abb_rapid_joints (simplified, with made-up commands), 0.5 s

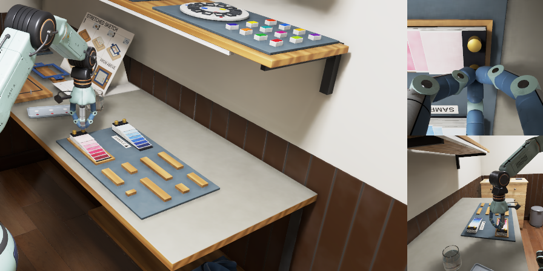R joints -42 34 85 -7 56 -22, 408 376 65, 0 -1 -100, 39 92 -1, 2, tips 0 -8 147, 8 5 147, -8 5 146. Torso joints 274. Base. Camera -144 -1111 833, 53 72 -44, 83 -54 10
MoveAbsJ [-42.1,34.0,84.7,-6.6,55.8,-21.5], v10, fine, tool0;
g_MoveTo 1.8;
Set_thumb [0.0,-7.7,146.7];
Set_index [7.9,4.5,146.8];
Set_middle [-8.5,5.2,146.5];
Set_torso [274.3];
Set_base [0.0,0.0,0.0];

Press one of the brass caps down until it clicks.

MoveAbsJ [-41.9,36.2,85.0,-6.8,53.4,-21.4], v30, fine, tool0;
g_MoveTo 7.6;
Set_thumb [0.0,12.6,135.3];
Set_index [-16.9,-9.3,129.7];
Set_middle [15.6,-8.9,130.4];
Set_base [0.1,0.1,0.0];
